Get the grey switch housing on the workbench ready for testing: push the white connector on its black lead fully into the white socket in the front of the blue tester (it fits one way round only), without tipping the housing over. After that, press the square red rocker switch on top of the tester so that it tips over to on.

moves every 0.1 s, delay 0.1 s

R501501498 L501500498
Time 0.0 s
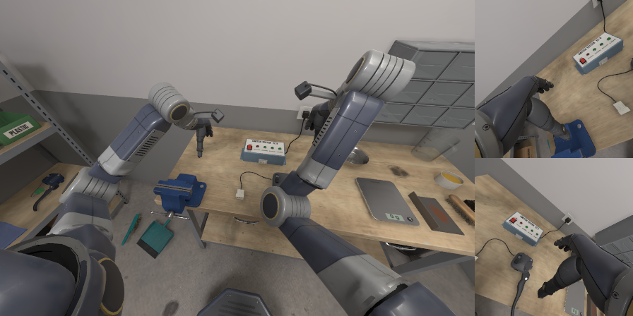C545 R557575347500600500517500599096t515488623i521606624m504606625r487607622l472604602e527589294 L470593362500600500483500401096t515512623i521394624m504394625r487393622l472396602e407585304

Lm500502500
Li498500500m500519499r500511501l500502501
R501500498 Li496500500m500544485r500542494l502524507
Li495500500m501555462r502563467l506554496
Lm502540456r503550448l507561468
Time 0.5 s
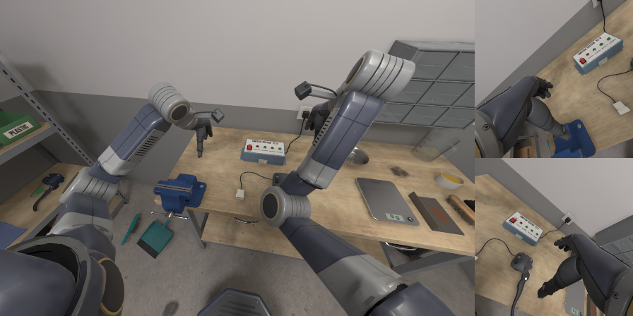C545 R557575347500600500517500599096t515488623i521606624m504606625r487607622l472604602e528589294 L470593362500600500483500401080t515512623i517394624m504439609r488438613l474424609e407585304

Li498500500r502523457l505538455
Lm501504488l501511465
Lm501501494l500500486
Lt500499500i500501500m500500495r500499495l500499494
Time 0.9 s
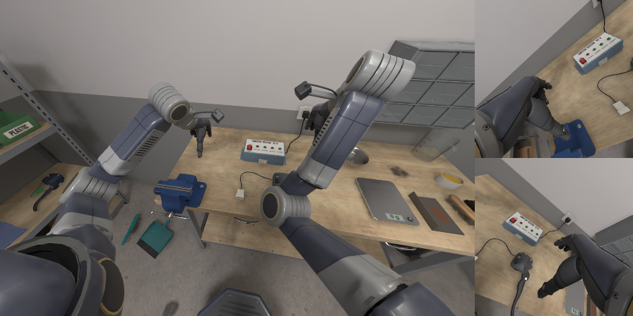C545 R557575347500600500517500599096t515488623i521606624m504606625r487607622l472604602e528589294 L470593362500600500483500401072t515512623i515395624m506456579r490461570l478462564e407585304

L506504497500496501500t500491501i500509501
L514511494501491502500t500487501i500511501
L523519491501485504500t500485501i500514501
L531526488500478505500t500492501i500509501l501500499
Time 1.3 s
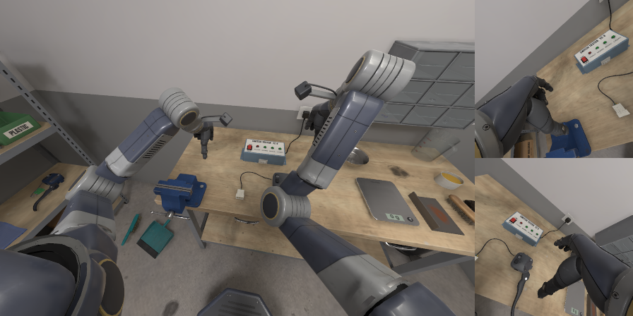C545 R557575347500600500517500599096t515488623i521606624m504606625r487607622l472604602e528589294 L475598361497600500497500400053t515499624i515407625m506456574r490460566l478461560e412586308

L534529487499474506500t501475499i501526499m500500497r500500497l501499498
L533530488499474506500t500492500i500507500m501500500r500500499l500500499e548499520
L530531489498474506500t501478497i501519497m500500498r500500498l500500498e544493517
L526531490498474505500t499511500i499488500m500500502r500500502l500500501e540477517
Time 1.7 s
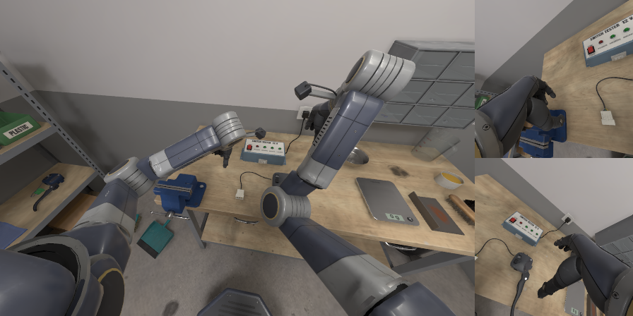C545 R557575347500600500517500599096t515488623i521606624m504606625r487607622l472604602e527589294 L489611356488599495536499407027t516482624i516425625m506456573r490460565l478461558e431585316

L523530491498474505500e539466516
L519529493497473505500e542469512
L517529494496473504500e544481506
L515528495496474503500e542492501
